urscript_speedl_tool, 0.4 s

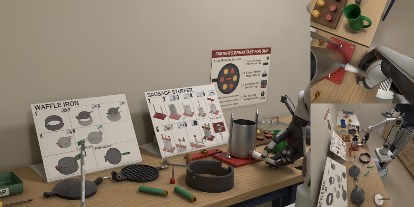R 492 644 1753, -75 66 -10, 57 71 42, 36, tips 22 38 177, 34 95 178, 9 95 178, -14 57 94, -30 55 85. Base. Camera 691, 1 24 97, 100 -4 0

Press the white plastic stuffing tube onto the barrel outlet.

speedl(in_tool([0.015, -0.052, -0.037, 0.01, 0.00, 0.01]), a=5)
rq_move(197)
set_thumb([-0.001, 0.011, -0.001])
set_index([-0.001, -0.006, 0.000])
set_middle([0.000, -0.008, -0.002])
set_ring([0.000, 0.000, 0.000])
set_little([0.000, 0.000, 0.000])
set_base([0.000, 0.000, 0.000])
